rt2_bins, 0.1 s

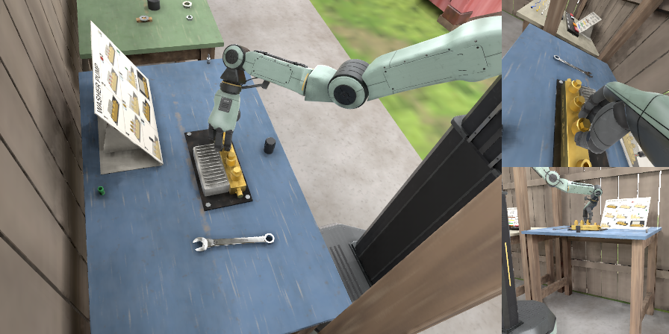R 541 -343 932, 0 0 -100, 55 84 0, 27, tips 19 31 149, 31 77 150, 8 78 150, -13 49 79. Base. Camera 788 372 1817, -26 -54 -80, -95 30 11

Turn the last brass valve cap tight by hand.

0 128 128 128 128 128 106 231 128 128 128 128 128 128 128 128 128 128 128 128 128 128 128
